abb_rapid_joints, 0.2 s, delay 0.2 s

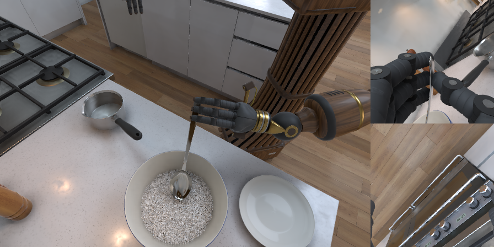R joints 53 0 61 0 -114 -90, 699 -236 195, 0 0 -100, 0 100 0, 126, tips 0 -75 145, 23 74 147, 0 74 147, -23 74 147. L joints -18 52 94 19 28 70, 574 454 206, 94 -30 14, -9 -64 -76, 0, tips 0 7 143, 23 -8 147, 0 -6 146, -23 -6 146. Torso joints 916. Camera 684 787 598, -14 -60 -79, -98 20 2
T_ROB_R: MoveAbsJ [52.8,0.0,61.4,0.0,-114.3,-90.0], vmax, fine, tool0;
T_ROB_R: g_MoveTo 126.1;
T_ROB_R: Set_thumb [0.0,-75.3,145.1];
T_ROB_R: Set_index [23.0,73.6,146.7];
T_ROB_R: Set_middle [0.0,73.6,146.7];
T_ROB_R: Set_ring [-23.0,73.6,146.7];
T_ROB_L: MoveAbsJ [-18.4,51.6,94.0,18.9,27.8,70.2], vmax, fine, tool0;
T_ROB_L: g_MoveTo 0.0;
T_ROB_L: Set_thumb [0.0,7.3,143.3];
T_ROB_L: Set_index [23.0,-8.1,146.8];
T_ROB_L: Set_middle [0.0,-6.3,146.2];
T_ROB_L: Set_ring [-23.0,-6.2,146.3];
Set_torso [915.9];

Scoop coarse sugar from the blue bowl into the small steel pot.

T_ROB_R: MoveAbsJ [52.8,-0.1,61.3,-0.1,-114.2,-90.0], vmax, fine, tool0;
T_ROB_L: MoveAbsJ [-14.6,47.0,87.2,7.3,31.1,79.3], vmax, fine, tool0;
T_ROB_L: Set_thumb [0.0,-17.9,128.2];
T_ROB_L: Set_index [23.0,14.1,134.8];
T_ROB_L: Set_middle [0.0,10.9,137.6];
T_ROB_L: Set_ring [-23.0,11.4,137.6];
